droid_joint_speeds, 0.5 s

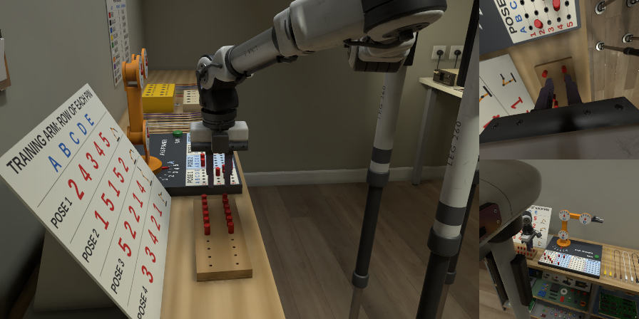R joints -74 107 105 137 89 67 29, 564 48 74, 0 -1 -100, -100 0 0, 23. Torso joints 659. Camera 610 815 430, -11 -92 -37, -99 11 1

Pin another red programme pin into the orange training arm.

[-0.49, 0.02, 0.06, -0.12, -0.03, -0.05, 0.63, 0.79, -0.001]
